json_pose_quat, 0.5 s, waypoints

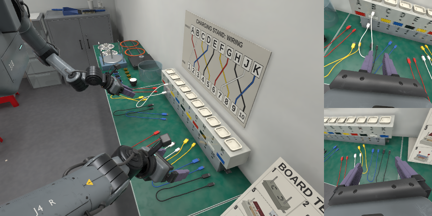R 460 -314 196, 72 27 -64, 35 -94 0, 94. L 442 197 144, 77 6 -64, 8 -100 0, 30. Base. Camera 294 -663 713, 27 74 -61, 94 -34 1
{"right": {"position": [0.460, -0.314, 0.196], "rotation": [0.076, -0.891, -0.161, -0.418], "gripper": 0.094}, "left": {"position": [0.442, 0.197, 0.144], "rotation": [0.017, -0.905, -0.036, -0.424], "gripper": 0.030}, "base": [0.000, 0.000, 0.000]}

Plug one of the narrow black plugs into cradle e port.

{"left": {"position": [0.504, 0.203, 0.130], "gripper": 0.021}}
